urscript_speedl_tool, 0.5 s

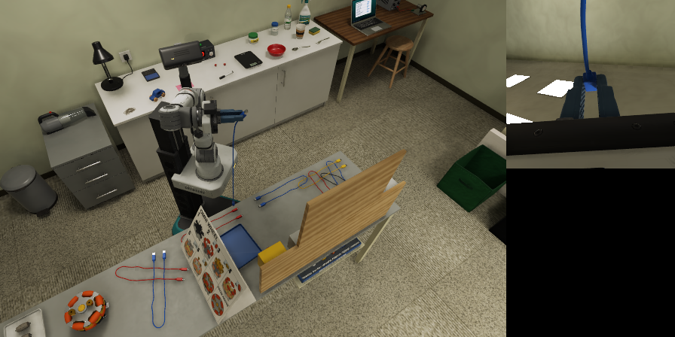R -49 694 773, 100 4 9, -9 -2 100, 14. Base. Camera 1481, 0 78 62, 100 1 0

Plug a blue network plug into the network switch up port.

speedl(in_tool([0.017, -0.058, 0.075, -0.12, 0.11, -0.03]), a=5)
rq_move(255)
set_base([0.000, 0.000, 0.000])
